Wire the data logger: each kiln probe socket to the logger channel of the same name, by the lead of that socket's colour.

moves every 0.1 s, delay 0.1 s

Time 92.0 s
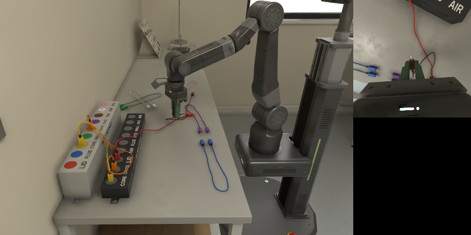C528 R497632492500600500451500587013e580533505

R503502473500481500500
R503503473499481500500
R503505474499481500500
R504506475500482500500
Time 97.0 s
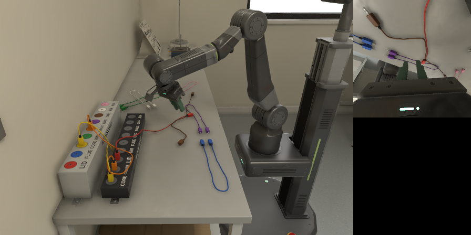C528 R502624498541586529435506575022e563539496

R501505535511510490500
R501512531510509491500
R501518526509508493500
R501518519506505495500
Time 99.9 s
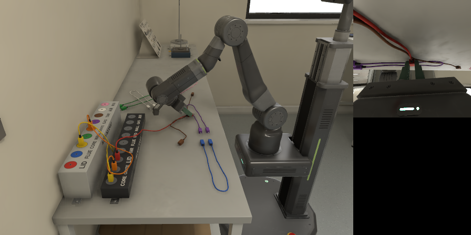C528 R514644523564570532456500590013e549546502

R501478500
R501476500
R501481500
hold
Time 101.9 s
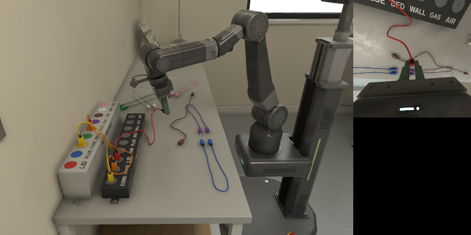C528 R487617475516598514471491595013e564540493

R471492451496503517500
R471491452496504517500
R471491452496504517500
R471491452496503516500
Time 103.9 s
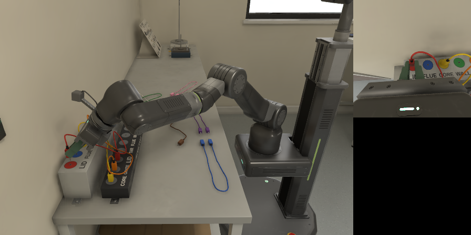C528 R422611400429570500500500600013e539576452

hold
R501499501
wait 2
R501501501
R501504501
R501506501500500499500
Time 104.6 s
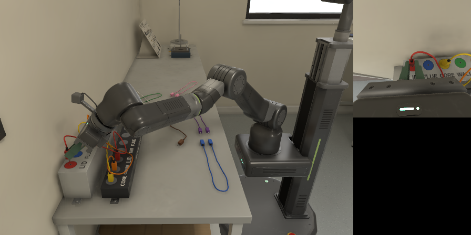C528 R422613400428570500500500600013e539577452

R501506501
R501505501
R501504501
hold
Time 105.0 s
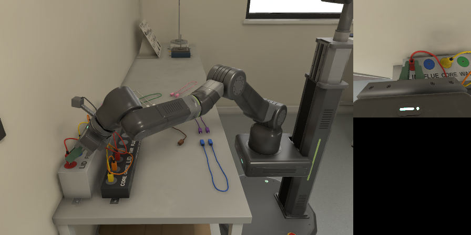C528 R422615400429570500500500600013e539577452

hold
hold
R501507501500500499500
R500512501500500498500
R500514501500500497500
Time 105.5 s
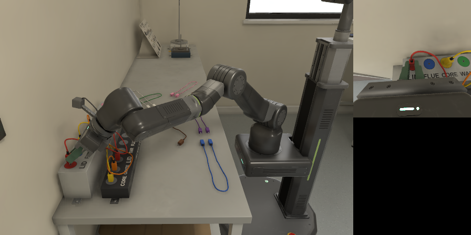C528 R422616400429570500500500600013e539577452

R499515501
R499516501
R499513501500500497500
hold
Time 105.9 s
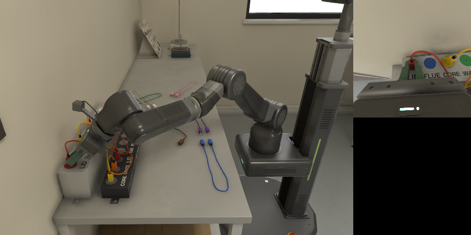C528 R422618400429570500500500600013e538578451

R500511501
R500505501500500499500
R501498501500500500500
R502497501500500500500
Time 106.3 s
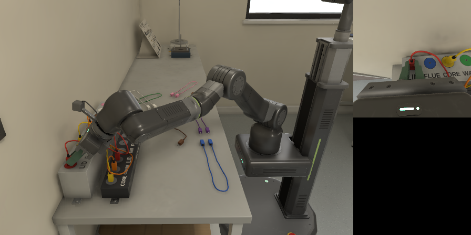C528 R422618400429570500500500600013e538578452

hold
R502497501500500501500
hold
hold
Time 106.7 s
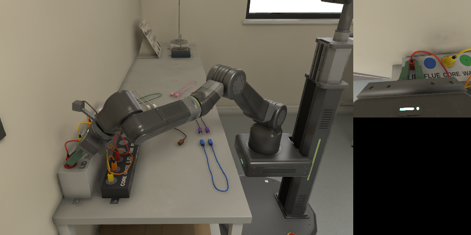C528 R422618400429570500500500600013e539577452

R501497501500500500510
R501497501500500500509
hold
hold
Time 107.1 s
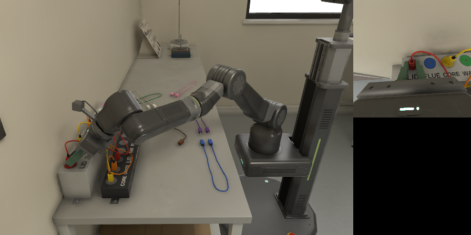C528 R422618400429570500500500600023e539577452

R502499501
R506494501
R511487502
R519479505500501499500
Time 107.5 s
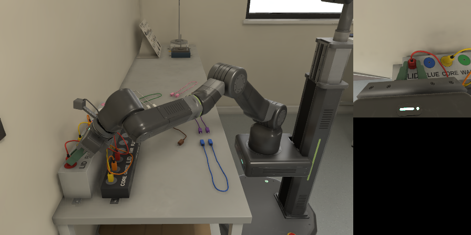C528 R423616400429570500500500600022e540576452

R525473510500502498500
R526475522499503495500
R524483535499505491500
R518493546499507489500
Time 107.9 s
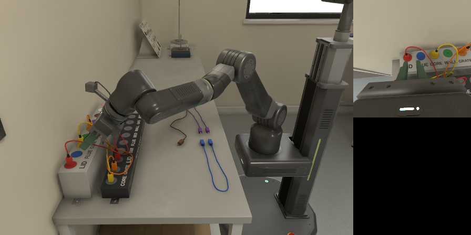C528 R433606406433574502504501600022e546566457

R514501552498509487500
R511505556498510487500
R509507556498511487500
R509508556498511487500
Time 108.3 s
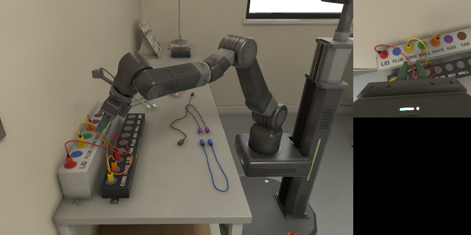C528 R438607428448585508517502599022e549557468

R509508556497511487500
R509506555496511487500
R508507555496511487500
R508507555496511488500
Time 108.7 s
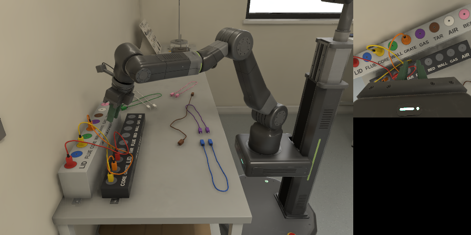C528 R442611452467594510533502594022e548553478

R508507555495512488500
R509507554495512488500
R509507554494511489500
R509506553494511489500
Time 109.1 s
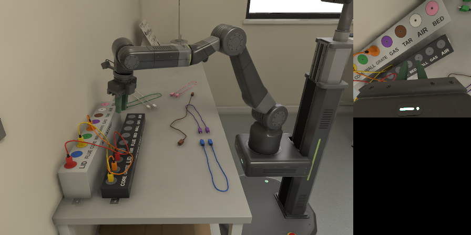C528 R445615475486599507549501587022e545551488

R508505554493512489500
R507507553492512489500
R507506553492511490500
R508506552492511491500
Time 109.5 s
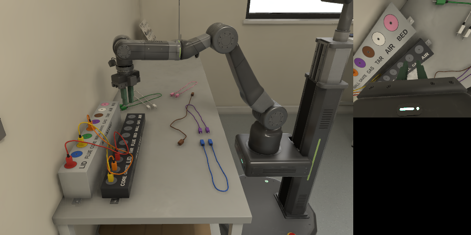C528 R448618498502600496564502577022e540552500

R508506552492511492500
R507506552491511492500
R506505551490510492500
R506506551490510493500
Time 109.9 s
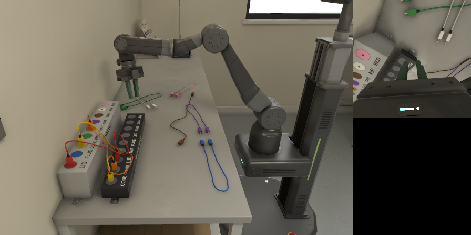C528 R451620521512598482576503565022e536554512

R506506551490510495500
R506507551490509496500
R506510549491508495500
R505517543492507495500
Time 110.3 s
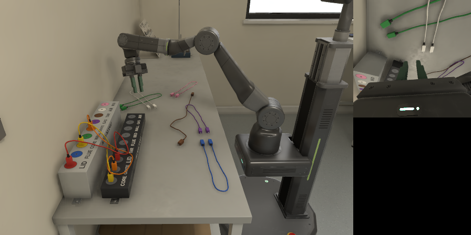C528 R453623543516592465584505553022e531559527

R505523535494506495500
R504521524497504496500
R503515514499503497500
R502507506
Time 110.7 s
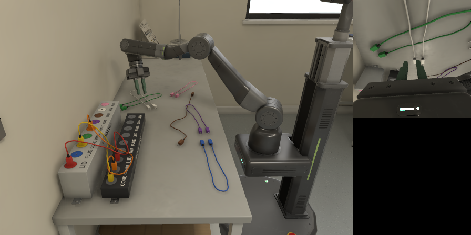C528 R455632557519588456589503546022e526567538

hold
R501500499
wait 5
R501499498
hold
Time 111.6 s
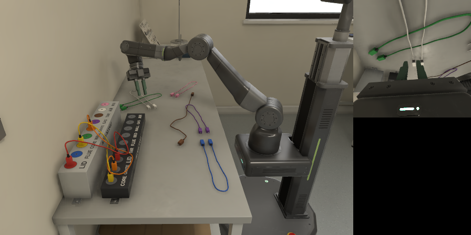C528 R455634558520588456589503545022e525569540

hold
hold
R505502491497500498500
R511506482494499496500
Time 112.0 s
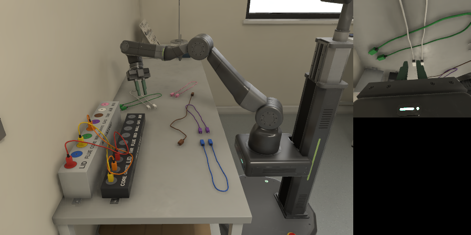C528 R455634557520588456589503545022e526568539

R516511472491499494500
R519514468490499493500
R515515474492499494500
R509514485495499497500
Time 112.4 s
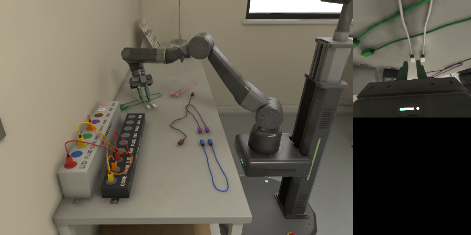C528 R462639545528579446589500546022e526567538

R505512494
R502508498
R501504499
hold
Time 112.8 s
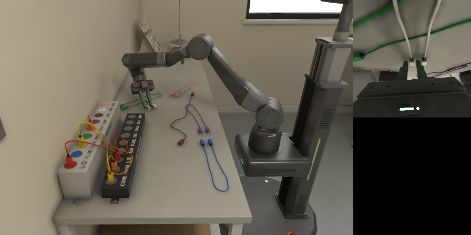C528 R463644543530577443588500547022e525568537

hold
hold
R501499500500500500478
hold
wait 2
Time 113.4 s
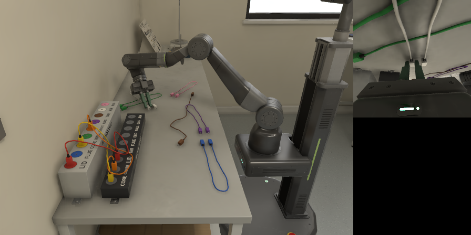C528 R463644543530577443588500547013e525568537

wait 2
R500497500501500500500
R500493500503500501500
R500487500505500503500
R501481500508500504500
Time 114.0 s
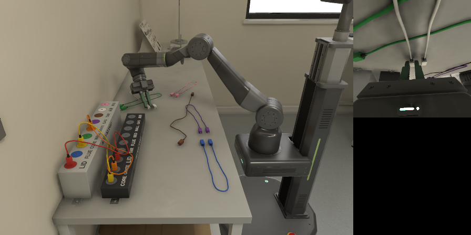C528 R463643543530578445588500547013e526567537

R500480501508500504500
R500484501506500504500
R500491501504500502500
R501495500502500501500
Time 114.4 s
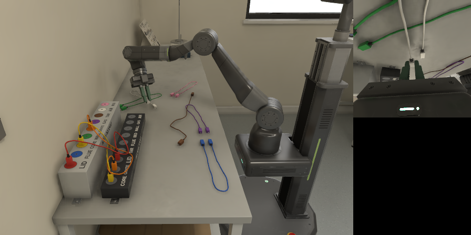C528 R463636544525585453588500547013e530562533

hold
hold
hold
R501498497501499502500
R501496495502497504500
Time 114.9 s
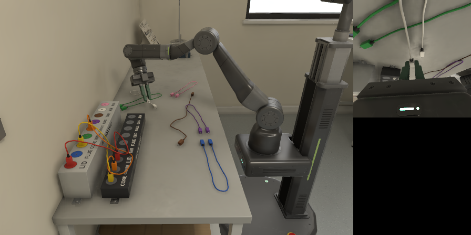C528 R463635544524586454588500547013e531561533

R502492492503493508500
R502490490504491511500
R502488487505490513500
R502488487506489514500
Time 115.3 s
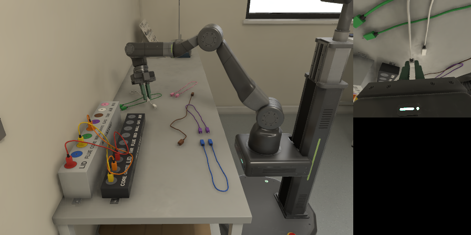C528 R463632541518590460583507555013e536556529

R501487487506489514500
R501487487505489514500
R501487486505489514500
R502488487506489514500
